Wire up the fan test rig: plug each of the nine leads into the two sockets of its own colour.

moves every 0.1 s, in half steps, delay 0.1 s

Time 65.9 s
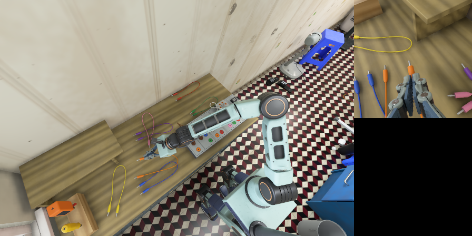C562 R470710309436576486468490594002e593620334

R548410561543482473500
R548412559541482473500
R552412561541482471500
R558416560539482469500
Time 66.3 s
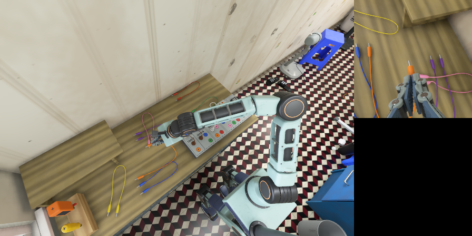C562 R480692321450586502454471584002e601613329

R566422558539480467500
R577430552539480465500
R585444542537482465500
R589464530533484467500
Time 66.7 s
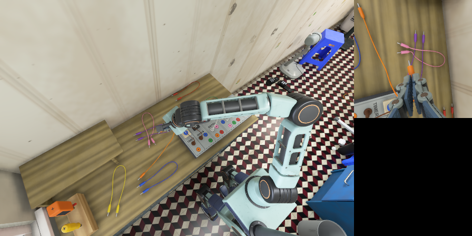C562 R493675333468592522435462566002e604605320

R588486516529484469500e531466449
R584510498525486469500e526466441
R577536476525486467500e510470442
R569556458525486465500e490474446
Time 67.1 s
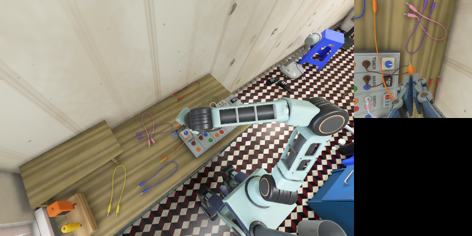C562 R515670338487590542418467546002e611598309

R565570446525486461500
R558576440525484459500
R556578440521486463500
R554580444517488468500
